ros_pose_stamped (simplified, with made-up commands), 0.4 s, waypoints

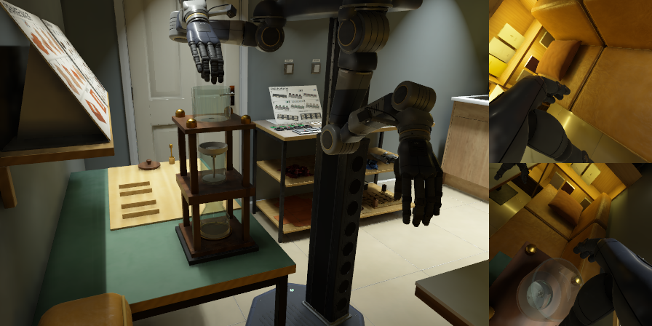R 442 43 474, 1 0 -100, 19 98 0, 96, tips 15 -20 119, 21 114 120, 4 114 121, -12 115 117, -28 112 97. L 223 481 237, 0 0 -100, -70 -72 0, 96, tips 15 12 123, 21 -106 124, 4 -106 125, -13 -107 122, -28 -104 102. Base. Camera 853 857 547, -51 -80 -32, -85 53 0
right_pose: {position: {x: 0.4422, y: 0.0427, z: 0.4743}, orientation: {x: 0.095, y: 0.995, z: 0.001, w: 0.005}}
right_gripper: {position: 0.0960}
right_thumb: {thumb_x: 0.0154, thumb_y: -0.0201, thumb_z: 0.1185}
right_index: {index_x: 0.0212, index_y: 0.1136, index_z: 0.1197}
right_middle: {middle_x: 0.0041, middle_y: 0.1144, middle_z: 0.1212}
right_ring: {ring_x: -0.0123, ring_y: 0.1148, ring_z: 0.1168}
right_little: {little_x: -0.0282, little_y: 0.1119, little_z: 0.0969}
left_pose: {position: {x: 0.2232, y: 0.4813, z: 0.2368}, orientation: {x: -0.927, y: 0.376, z: 0.001, w: 0.001}}
left_gripper: {position: 0.0960}
left_thumb: {thumb_x: 0.0150, thumb_y: 0.0120, thumb_z: 0.1231}
left_index: {index_x: 0.0211, index_y: -0.1057, index_z: 0.1242}
left_middle: {middle_x: 0.0040, middle_y: -0.1062, middle_z: 0.1253}
left_ring: {ring_x: -0.0126, ring_y: -0.1069, ring_z: 0.1215}
left_little: {little_x: -0.0282, little_y: -0.1044, little_z: 0.1022}
base: {forward: 0.0000, left: 0.0000, turn_left: 0.000}

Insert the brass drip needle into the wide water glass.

right_pose: {position: {x: 0.4425, y: 0.0422, z: 0.4764}, orientation: {x: 0.095, y: 0.995, z: 0.001, w: 0.005}}
right_thumb: {thumb_x: 0.0152, thumb_y: -0.0204, thumb_z: 0.1183}
right_index: {index_x: 0.0212, index_y: 0.1137, index_z: 0.1194}
right_middle: {middle_x: 0.0042, middle_y: 0.1148, middle_z: 0.1208}
right_ring: {ring_x: -0.0122, ring_y: 0.1152, ring_z: 0.1166}
right_little: {little_x: -0.0282, little_y: 0.1120, little_z: 0.0971}
left_pose: {position: {x: 0.2233, y: 0.4812, z: 0.2368}, orientation: {x: -0.927, y: 0.376, z: 0.001, w: 0.002}}
base: {forward: 0.0001, left: 0.0001, turn_left: 0.000}
